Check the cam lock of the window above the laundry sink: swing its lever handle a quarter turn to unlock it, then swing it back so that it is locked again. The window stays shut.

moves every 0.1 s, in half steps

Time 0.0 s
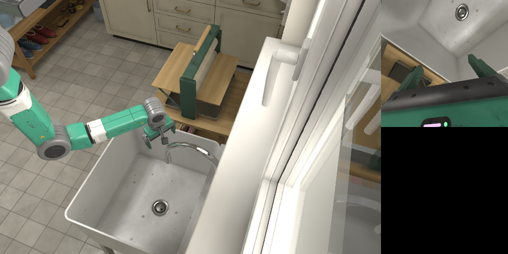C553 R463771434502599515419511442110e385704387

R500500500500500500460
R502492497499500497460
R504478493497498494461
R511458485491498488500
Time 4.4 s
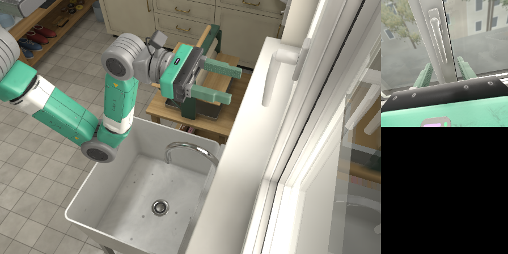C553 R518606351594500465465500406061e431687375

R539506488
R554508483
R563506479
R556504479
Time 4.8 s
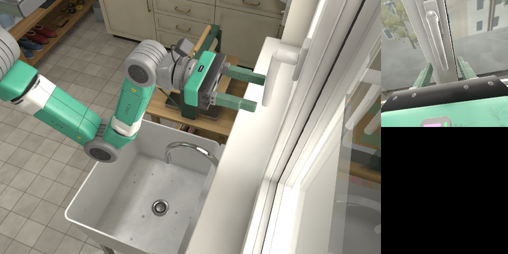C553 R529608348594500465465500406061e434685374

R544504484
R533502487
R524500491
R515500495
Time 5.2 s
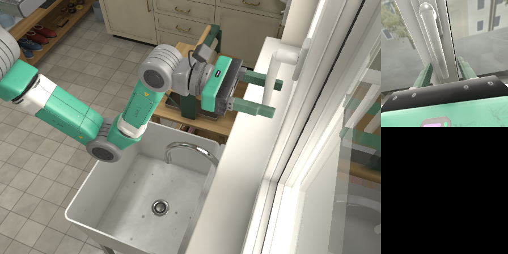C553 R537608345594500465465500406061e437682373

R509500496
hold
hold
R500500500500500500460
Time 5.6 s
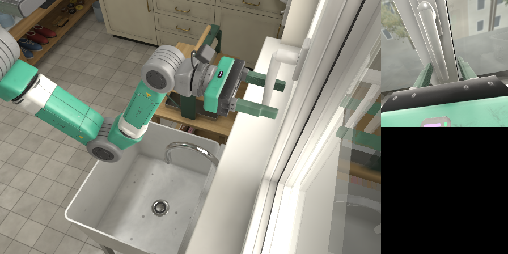C553 R538608345594500465465500406060e438682372

R500500500500500500460
R500500500500500500460
R500500500500500500471
hold
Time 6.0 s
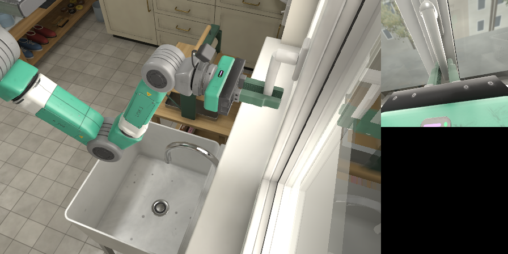C553 R538608345594500465465500406017e438682373

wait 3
R497500489495500501500
R497500477488500505500
R495496465477502508500
R492494449465502512500
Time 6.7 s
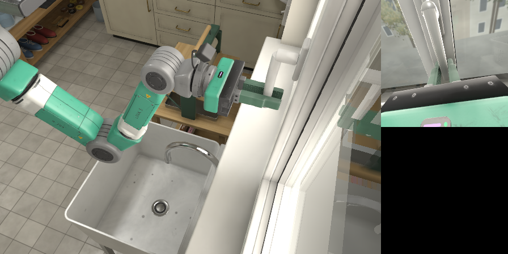C553 R538608344594500466467492406017e437682371

R488490445462504513500
R488486445460504514500
R489482447461504512500
R491478448461504512500
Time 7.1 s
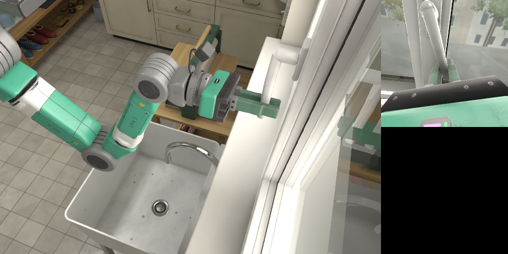C553 R535607337594501467470463412017e436681364

R491474451462506513500
R491470451463506511500
R492468454463504511500
R493464457462504510500
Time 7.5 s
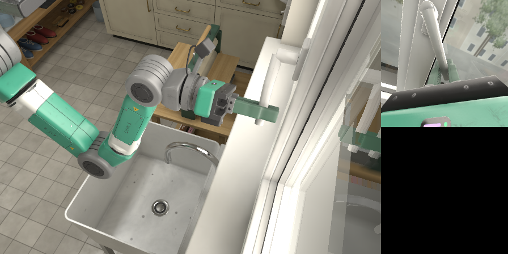C553 R533603331594502467475437426017e437678357

R494460459463504508500
R494458462463504508500
R495456465463502508500
R496454467464502509500
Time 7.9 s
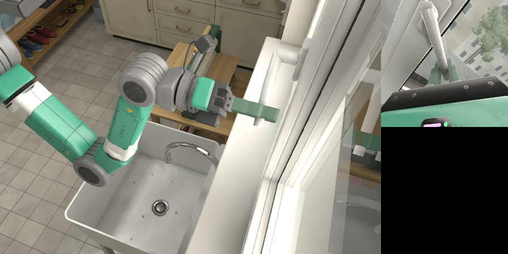C553 R531598327594502466483417447017e437674349

R496452470464502509500
R499450474463504508500
R499450478464504507500
R499448481464502507500
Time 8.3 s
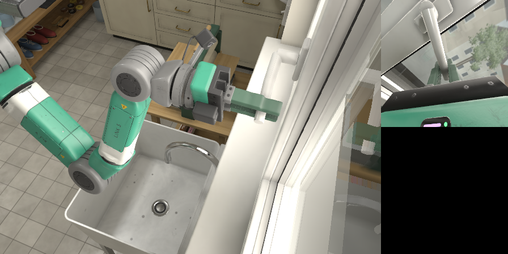C553 R530592324594502466491405469017e438668342

R502448485466502506500
R503452488471502506500
R503458490477502503500
R503462490483500502500
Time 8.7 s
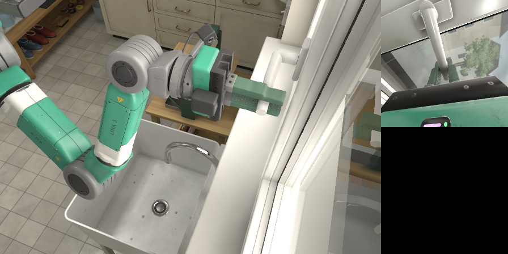C553 R530586323594502465500400494017e438662336

R504468493489500498500
R504470493493502496500
R504472493496502495500
R504472493
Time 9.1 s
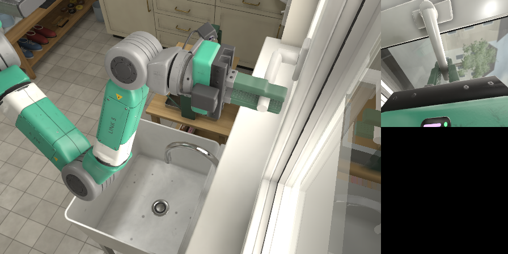C553 R530584323594502465502400499017e439661335

hold
hold
R504484493501500494500
R504504493508500491500
R505526496519502488500
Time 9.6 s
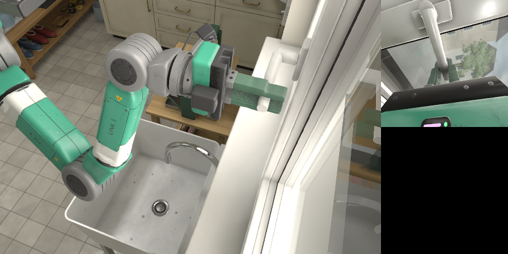C553 R530584323594500466499400498017e438662336

R507548500532502489500
R508558502538500490500
R510554506537500492500
R513550510535500492500
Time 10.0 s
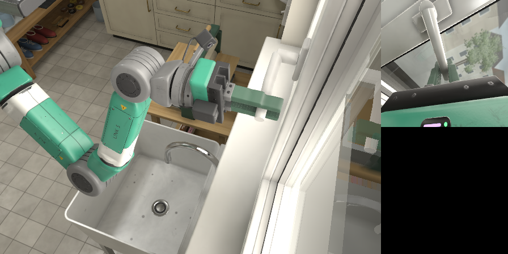C553 R530591323594498465488404475017e436670343

R514548512535500492500
R514546515535498492500
R517546519536498493500
R517544522536498493500
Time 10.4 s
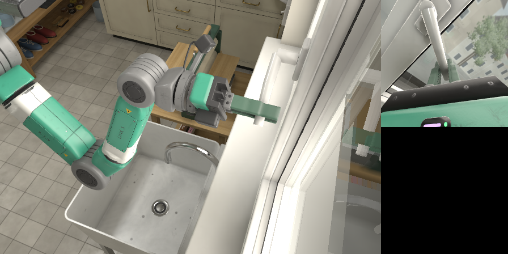C553 R531597326593498464479415452017e436675349

R518542524535498492500
R519540527535498492500
R521536531535498492500
R522534534535496492500
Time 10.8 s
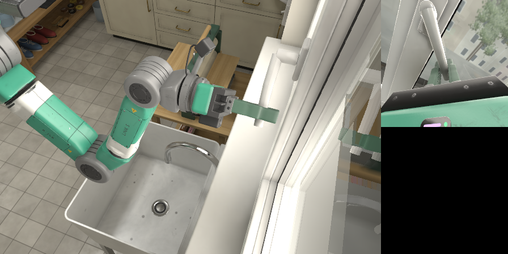C553 R532601329593498464473429435017e436678356

R523532536535496492500
R524530539536496491500
R524526539535496492500
R524522542536496491500
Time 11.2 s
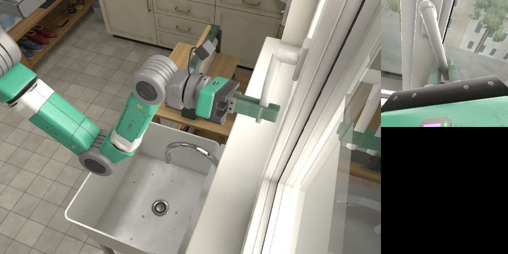C553 R534605334593499463467453418017e436681362

R525520545534496490500
R527516546534496490500
R526512547534494490500
R524508546531494490500
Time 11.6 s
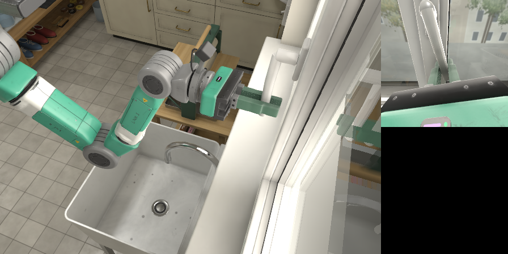C553 R536608340593499463464479409017e437682368

R525504545528494491500
R523502541523496492500
R521500535517496494500
R518500529511494497500
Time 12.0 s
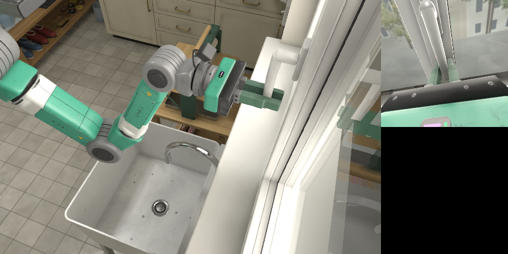C553 R538608344593500463463497407017e438681372

R517498526505494499500
R517498526
R517498526
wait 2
R512498519500496500540
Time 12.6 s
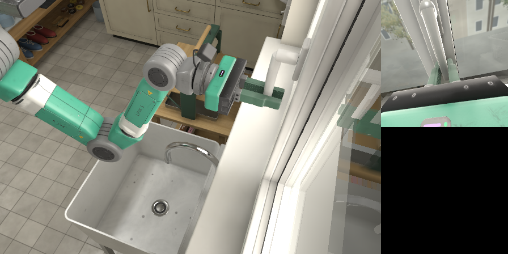C553 R538608345593500463463500407017e438681373

R509498512500496500540
R505498507500496500540
R501498503500496500540
R492498507500496500540
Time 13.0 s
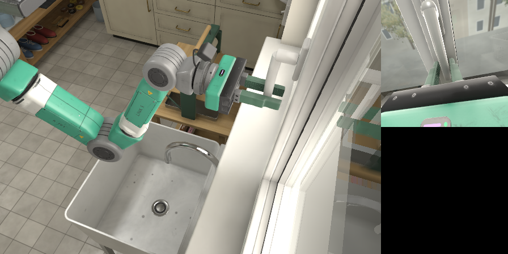C553 R538608346594500465465500406036e438681373

R476500505500498500536
R457502514
R439504522
R426506529
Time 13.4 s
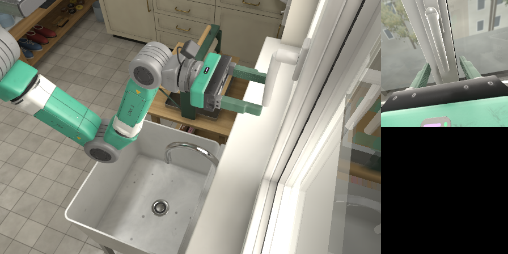C553 R529608348594500465465500406072e434685373

R420508530
R428508525
R441508521
R461506515
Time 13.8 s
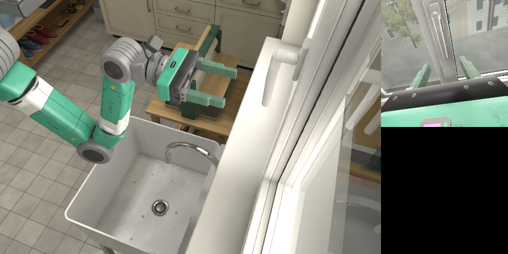C553 R515610354594500466466500406072e427690376

R476504509
R491500504
R497502501
hold
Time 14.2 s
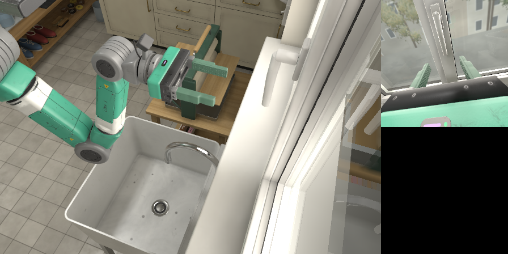C553 R511611355594500465465500406072e425691377

hold
hold
hold
hold
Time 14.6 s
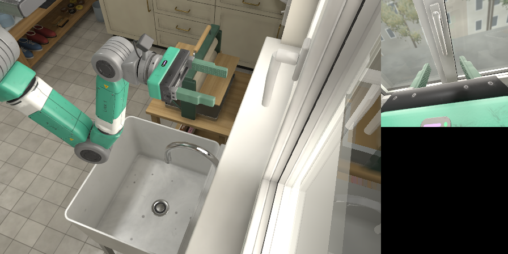C553 R511611355594500465465500406072e425691377

hold
hold
hold
hold
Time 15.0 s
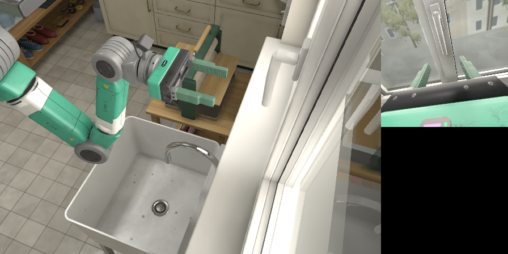C553 R511611355594500465465500406072e425691377

done
